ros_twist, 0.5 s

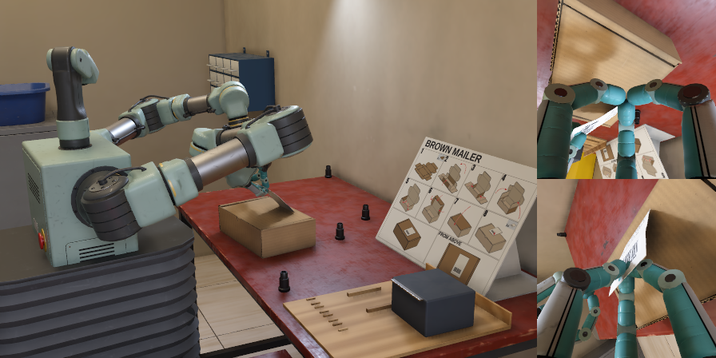R 505 85 150, 73 26 -63, -65 -2 -76, 0, tips 0 -8 147, 5 3 147, -6 4 146. L 530 195 139, 10 -22 -97, 49 86 -15, 3, tips 0 10 133, 9 -5 133, -8 -5 133. Base. Camera -215 -1323 604, 45 85 -26, 88 -47 -3

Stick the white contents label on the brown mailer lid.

right_twist: {linear: {x: -0.034, y: -0.002, z: -0.055}, angular: {x: 0.00, y: 0.00, z: 0.00}}
right_gripper: {position: 0.000}
right_thumb: {thumb_x: 0.000, thumb_y: 0.000, thumb_z: 0.000}
right_index: {index_x: 0.000, index_y: 0.000, index_z: 0.000}
right_middle: {middle_x: 0.000, middle_y: 0.000, middle_z: 0.000}
left_twist: {linear: {x: 0.051, y: -0.167, z: -0.056}, angular: {x: 0.10, y: 0.15, z: -0.01}}
left_gripper: {position: 0.003}
left_thumb: {thumb_x: 0.000, thumb_y: 0.000, thumb_z: 0.000}
left_index: {index_x: 0.000, index_y: 0.000, index_z: 0.000}
left_middle: {middle_x: 0.000, middle_y: 0.000, middle_z: 0.000}
cmd_vel: {linear: {x: 0.000, y: 0.000}, angular: {z: 0.000}}
